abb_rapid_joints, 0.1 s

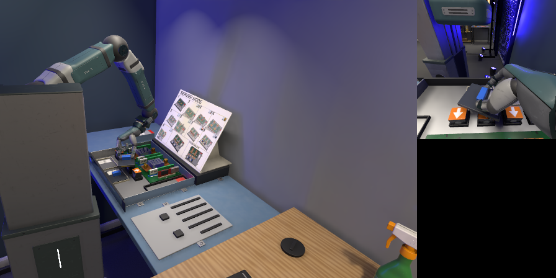R joints 62 58 97 77 -127, 176 -296 939, -61 13 -78, 21 98 0, 17, tips 15 25 124, 14 70 125, 7 45 63. Torso joints 766. Base. Camera -967 -57 1548, 80 -45 -40, -46 -88 9
MoveAbsJ [62.0,58.1,96.6,76.7,-126.7], vmax, fine, tool0;
g_MoveTo 17.1;
Set_thumb [15.3,25.2,124.1];
Set_index [14.5,69.7,124.8];
Set_middle [6.6,44.7,62.9];
Set_torso [765.5];
Set_base [0.0,0.0,0.0];

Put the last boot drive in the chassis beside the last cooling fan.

MoveAbsJ [59.5,56.9,97.2,77.7,-126.3], vmax, fine, tool0;
g_MoveTo 1.7;
Set_thumb [16.9,50.0,116.3];
Set_index [19.0,45.9,117.0];
Set_middle [6.6,44.0,63.5];
Set_base [0.1,0.0,0.0];
